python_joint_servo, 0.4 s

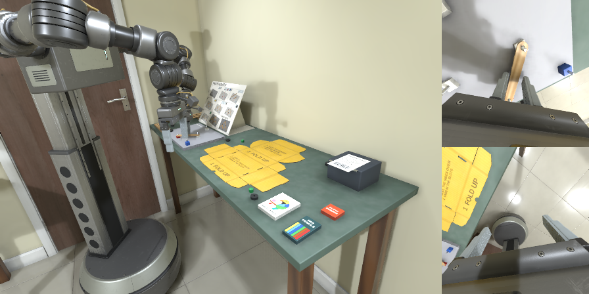R joints 90 26 -107 89 -73 0 154, 552 -212 1000, 0 0 -100, 0 -100 0, 110. L joints 66 55 -115 113 -42 -22 -39, 354 308 840, 2 -20 -98, 7 -98 20, 29. Torso joints 874. Base. Camera 890 -866 1261, -26 89 -38, 97 24 -10
right.servo_j([1.574, 0.446, -1.861, 1.554, -1.282, 0.008, 2.679])
right.gripper.move(0.110)
left.servo_j([1.158, 0.953, -1.999, 1.970, -0.736, -0.377, -0.674])
left.gripper.move(0.029)
torso.move(0.874)
base.move(0.000, 0.000, 0.000)

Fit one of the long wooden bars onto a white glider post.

right.servo_j([1.574, 0.445, -1.861, 1.554, -1.283, 0.008, 2.681])
left.servo_j([1.257, 1.087, -1.975, 2.090, -0.854, -0.339, -0.611])
